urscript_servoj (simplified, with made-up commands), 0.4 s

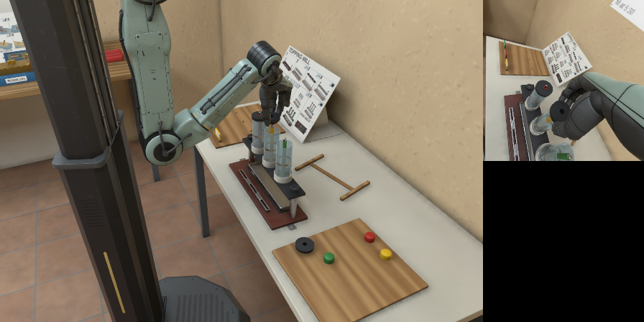R joints -18 -9 137 25 -99 -34, 371 199 298, 0 0 -100, 46 89 0, 47, tips 20 22 148, 31 89 150, 8 88 150, -14 52 67. Torso joints 799. Base. Camera 232 -888 898, 3 82 -58, 100 -5 -2
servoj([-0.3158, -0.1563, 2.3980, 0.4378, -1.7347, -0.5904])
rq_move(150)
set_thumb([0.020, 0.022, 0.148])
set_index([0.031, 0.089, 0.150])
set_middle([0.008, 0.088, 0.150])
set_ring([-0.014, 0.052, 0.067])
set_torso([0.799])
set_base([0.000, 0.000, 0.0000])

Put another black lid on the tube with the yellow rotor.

servoj([-0.3102, -0.1629, 2.3903, 0.4437, -1.7195, -0.5991])
rq_move(182)
set_thumb([0.022, 0.041, 0.145])
set_index([0.030, 0.078, 0.148])
set_middle([0.008, 0.080, 0.148])
set_base([0.000, 0.000, -0.0001])
